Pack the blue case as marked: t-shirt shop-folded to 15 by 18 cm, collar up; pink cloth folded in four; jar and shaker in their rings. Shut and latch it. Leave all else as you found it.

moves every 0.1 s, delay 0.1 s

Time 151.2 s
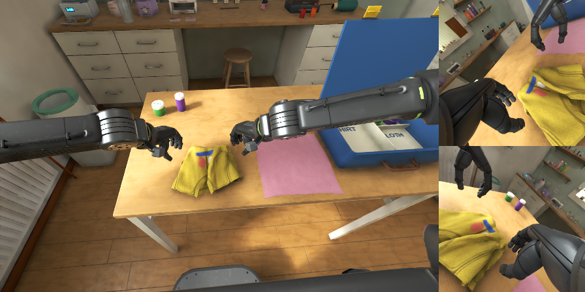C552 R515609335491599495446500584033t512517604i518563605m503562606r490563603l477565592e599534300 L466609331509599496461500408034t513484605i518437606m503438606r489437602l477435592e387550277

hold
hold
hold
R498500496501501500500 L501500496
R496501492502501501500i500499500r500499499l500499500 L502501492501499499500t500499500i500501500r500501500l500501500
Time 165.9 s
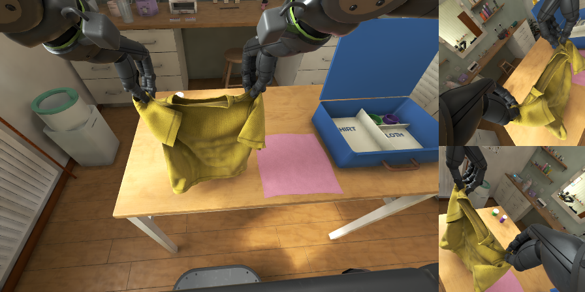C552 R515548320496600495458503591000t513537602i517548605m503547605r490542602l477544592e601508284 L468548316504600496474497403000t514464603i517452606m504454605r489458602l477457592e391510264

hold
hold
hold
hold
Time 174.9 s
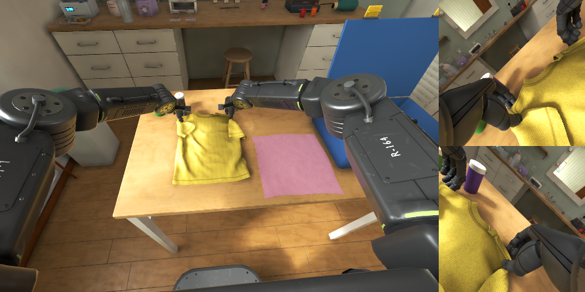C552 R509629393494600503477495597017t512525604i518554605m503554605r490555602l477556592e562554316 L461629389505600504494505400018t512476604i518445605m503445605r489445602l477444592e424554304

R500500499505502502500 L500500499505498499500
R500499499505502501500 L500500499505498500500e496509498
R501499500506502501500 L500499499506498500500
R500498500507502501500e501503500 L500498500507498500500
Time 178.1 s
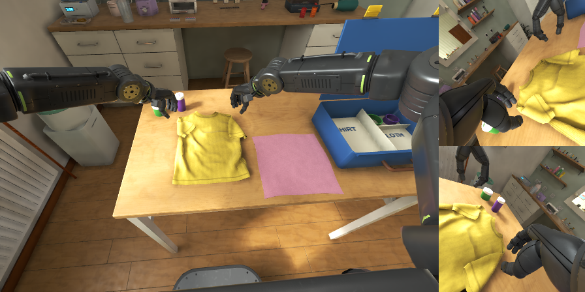C552 R516606378493600501442495581024t512521604i518557605m503558605r490558602l477560592e584538309 L457607371507600503457505410023t512479604i518443605m503442605r489442602l476441592e403538292

R483504498501495500500 L498503475500511501500
R478505498501494501500 L497505468501514501500
R474506498501492501500e482509508 L498506464501516501500e481504484
R473507499502492501500 L499507462500517501500
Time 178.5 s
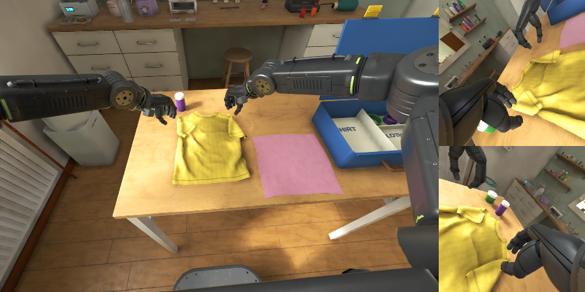C552 R510608377492600501437494578024t512521604i518557605m503558605r490558602l477560592e581540311 L456608363506600503446506416023t512479604i518443605m503442605r489442602l476441592e398539288

R473508498502492501500 L500508462500518501500
R473509498502492501500 L501509462500519501500
R473509498502492501500 L502509463500519500500
R473509498502492501500 L503510464500518500500
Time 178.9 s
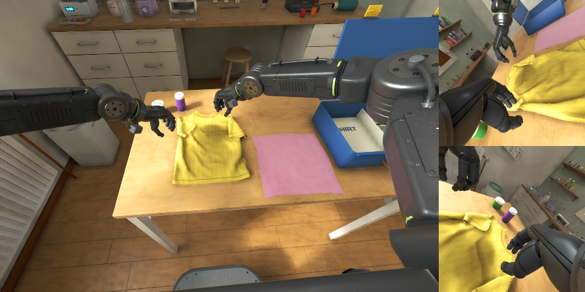C552 R501611377491600502430492571024t512521604i518557605m503558605r490558602l477560592e575543313 L456610351505600502429505429023t512479604i518443605m503442605r489442602l476441592e392541282

R474509498502492501500 L504510465500518500500
R474510498501492501500 L504511466500518501500e490510489
R474511498501492501500 L505510466500518501500e493509492
R474511498502492501500 L507511466500519501500e493509492
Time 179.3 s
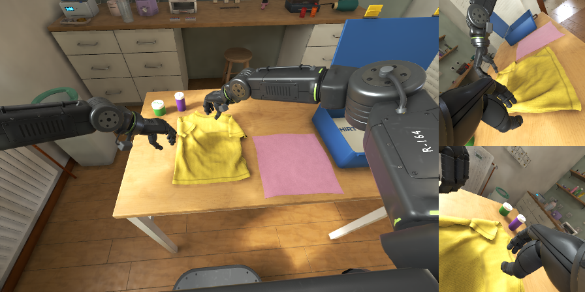C552 R492614377490599503424491564024t512521604i518557605m503558605r490558602l477560592e569548315 L457614340505600502416505446023t512479604i518443605m503442605r489442602l476441592e387545277

R473510498502493501500 L510511466500519500500e495510495
R472511497502494501500 L512511466500519500500e497511497
R472511497501495502500 L514512467500518500500e499509499
R473513497501495502500 L514513470500518500500
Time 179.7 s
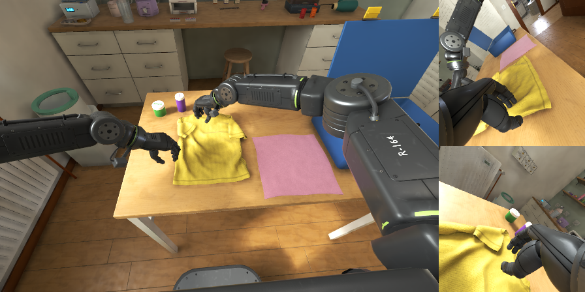C552 R482619377489599504419489558024t512521604i518557605m503558605r490558602l477560592e561554316 L460619329505600501406505465023t512479604i518443605m503442605r489442602l476441592e385549275

R477515498502496502500 L513515475501517500500
R482516498502496502500 L511517482501516500500
R487517499 L508521488500512500500
R493518499 L506523493
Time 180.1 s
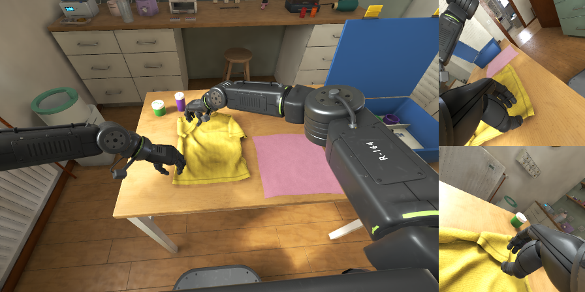C552 R474623376487599504416487553024t512521604i518557605m503558605r490558602l477560592e554560316 L464624321505600501401505484023t512479604i518443605m503442605r489442602l476441592e386552276

R496516500 L504521497
R499512500 L503516498
R500508499 L502510498
L501505499
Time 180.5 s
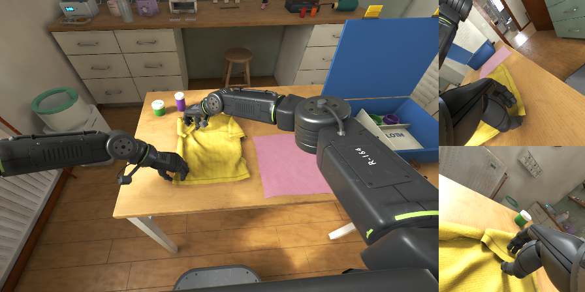C552 R473629377486599504416486553024t512521604i518557605m503558605r490558602l477560592e551565315 L465630320505600500401505488023t512479604i518443605m503442605r489442602l476441592e388556277

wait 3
Lm500501500
L501501499
Li500501500
Rt501501500r500496500l500496500 L501502499i500500501r500504500l500504500
R500499500t501506499i500497500m500499500r500495500l500494500 L502502499t501494499i500503500m500501500r500505500l500505500
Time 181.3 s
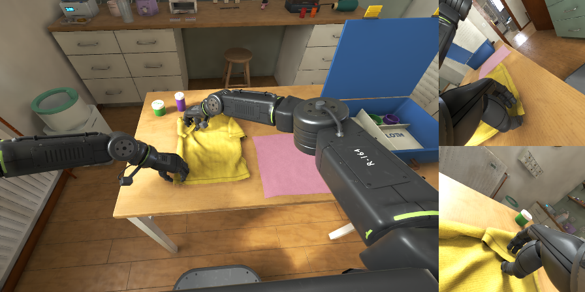C552 R473629377486599505416486553024t512521604i518557605m503558605r490558602l477560592e551566316 L465631320505600500401505488023t513479604i518443605m503443605r489442602l476441592e388557278

Rt500502500i500498500m500498500r500499500l500499500 L503502499t501488497i500506498m500503499r500505500
R499499500t500503500i500496500m500495500r500499500l500499500 L504502500t501484496i500507498m500504499l501503500
R499499500t500502501i500495500r500497500l500497500 L504501500r500502500
R498499500m500495500 Li500504500m500502500r500502500l500502500
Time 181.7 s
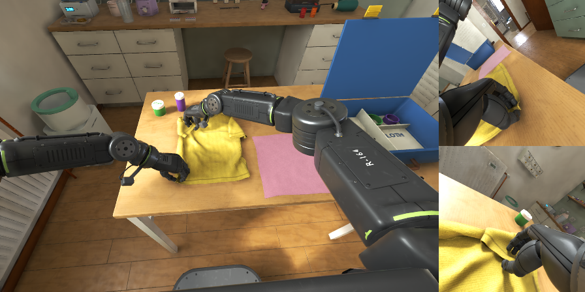C552 R472629377486599505416486553017t513525604i518554605m503555605r490554602l477556592e550566315 L466631320505600500401505488006t513466601i518448604m503447604r489448602l477446592e388557278

Rt500504500i500495500m500495500r500496500l500495500 L503500499i500503499m500502500r500502500l500502500
R498499500t500505500i500495500m500495500r500496500l500495500 L504500499t500497499i500503499m500502500r500502500l500502500
Rt500505500i500495500m500495500r500496500l500495500 Li500503499m500502500r500502500l500502500
Rt500505500i500495500m500495500r500495500l500495500
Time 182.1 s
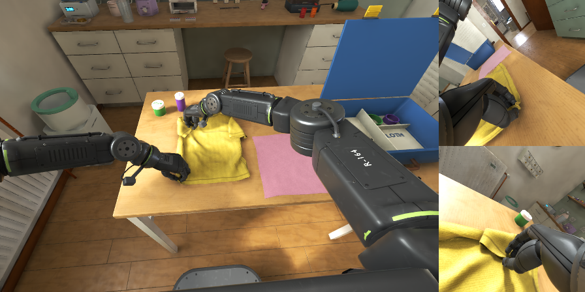C552 R472629378486599505416486553006t513529605i518548605m503549605r490549602l477550592e549567315 L467631320505600501401505488002t513464601i518451603m504449604r489450602l477449592e389557279

Rt500505500i500494500m500495500r500495500l500495500 Lt501496499i500503500m500501500
Rt500505500i500494499m500495500r500495500l500494500 Lm500501500r500501500l500501500
Rt500506500i500494499m500495500r500495500l500494500 Li500504499m500502500
Rt500507499i500494498m500495500r500495500 Lt500495499r500502500l500502500
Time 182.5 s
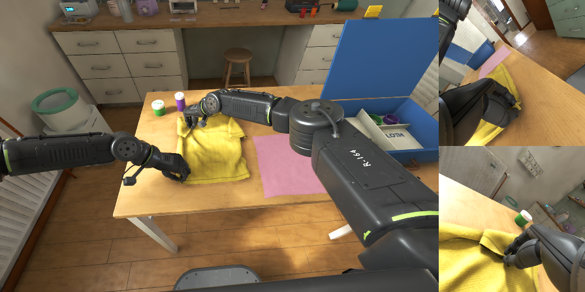C552 R471629378486599505416486553000t513533605i518544606m503543605r490543602l477543592e548567315 L467631321505600501401505488001t514464601i518451604m504450604r489452602l477450592e389557279

Rt500508499i499497499m500499500r500496500 Lm500502500
Rt501512497i499494498m500498499r500497500 Lt501494498i499504499
Rt502518494i499491496m500495498 Lm500502500r500501500
R501496498t503521492i499489495m501494497 Lt501494498i499505499r500501500l500501500
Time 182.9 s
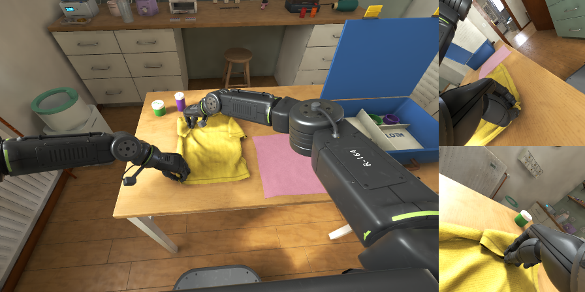C552 R471629378486599505416486553000t511536606i518541605m503541606r489539602l477540592e548567315 L467631321505600501401505488001t513464602i518451604m503451604r489453602l477452592e389557279

R501494498 Lt501493498
R502491499m501493497 Lm500503499r500501500
R502490499 Lt501492497i500506498r500501500l500501500
R502488499e501491502 Lr500501500
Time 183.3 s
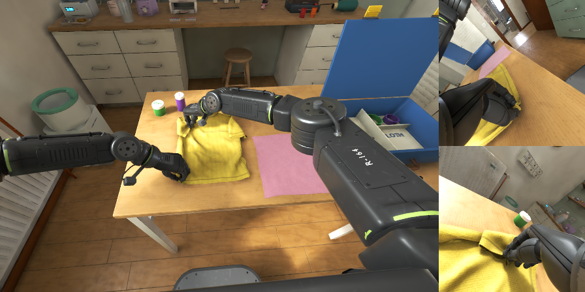C552 R472628378486599505416486553000t512541604i520539604m504541606r489538602l477540592e549566316 L467631321505600501401506488000t513464602i517452605m503451604r489454602l476453592e389557279

R502488498 Lm500503499
R502489498 L501501499
R503491498
Rt501496501i498502501m500502499r500504500l500504500
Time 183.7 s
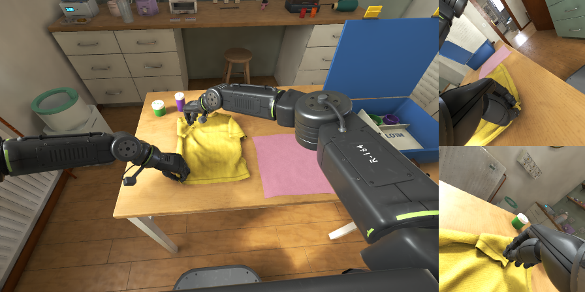C552 R472624378486599505416486553000t512541604i520539604m503540606r489538602l477540592e550562316 L467631321506600501401506488000t513464602i517452605m503451604r489455602l476453592e389557279

hold
Rt501497500
hold
hold
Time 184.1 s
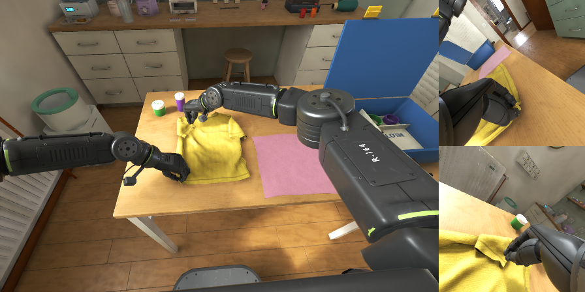C552 R472623378486599505416486553000t511539604i518542606m503542606r490542602l477544592e551562316 L467631321505600501401506488000t513464602i517452605m503451604r489455602l476453592e389557279

Rt501499500
hold
Rt501500500
Rt501500499i501500500
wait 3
Rt500501499
hold
Rm499500500
hold
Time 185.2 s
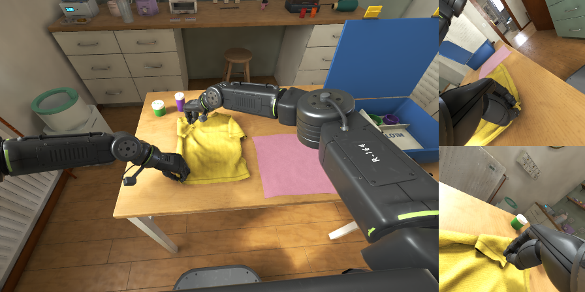C552 R472623378486599505416486553000t511538602i519541605m502542605r489542602l477544592e551562316 L467631321505600501401506488000t513464602i517452605m503451604r489455602l476453592e389557279

R500499499
R500499499500500499500i501501500
R500499498499500499500t500498500i501503501m500502500r500502500l499502500
R500499498t500494501i501506502m500504501r500504500l499504500
R499499497499500499500t500489501i501511501m500509501r500507500l500504500
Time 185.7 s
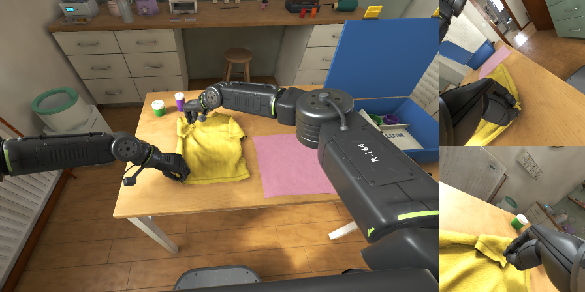C552 R472623377487599504416487553000t510537602i520541605m502543605r489543602l477545592e550561316 L467631321505600501401506488000t513464602i517452605m503451604r489455602l476453592e389557279

R499500497499500498500t500493501i500507500m500505500r500504500l500504500
R499500497499500498500t501493501i499508500m501506500r500506500l500505500
R499500497499500498500i499504500l500505500
R499501498499500498500t501496501i499504500m501504500r500505500l500506500
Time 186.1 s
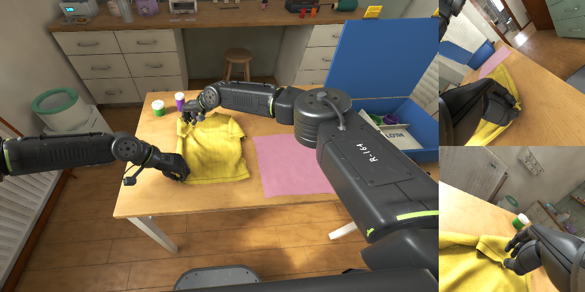C552 R472623377489599503416489553011t511528604i519551606m503551606r489550602l477551592e549561316 L467631321505600501401506488000t513464602i517452605m503451604r489455602l476453592e389557279

R499501498499500498500t501497500i499503499m500503499r500504500
R500502498499500498500t501497500i499503499m500503499r500504500l500504500
R500502498499500498500t501497500i499503500m500503500r500503500
R501503498499500498500t501497500m500503500r500503500l500503500
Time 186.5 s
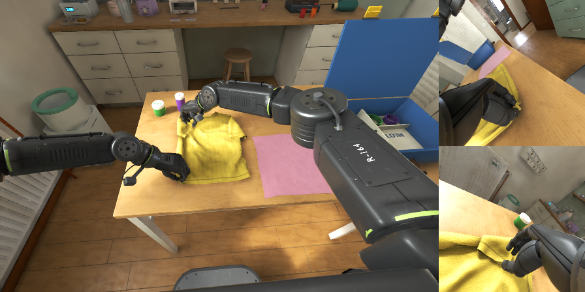C552 R471624377491600501416492553018t512524604i518555605m503555605r489555602l477556592e548561316 L467631321505600501401506488000t513464602i517452604m503451604r489455602l476453592e389557279

R500504498499500498500i500502500r500503500l500503500
R501509499r500502500
R501513499499500499500
R501514499
